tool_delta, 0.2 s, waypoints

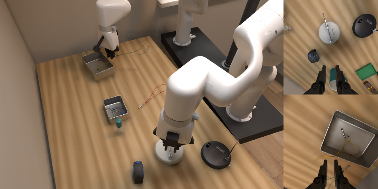R -170 698 931, 0 100 -1, -83 0 56, 16. L 91 603 335, 0 100 0, 96 0 -29, 22. Camera 817, 0 74 67, 100 0 0

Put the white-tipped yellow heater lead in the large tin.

R436416521500499582504 L500500500500500500500
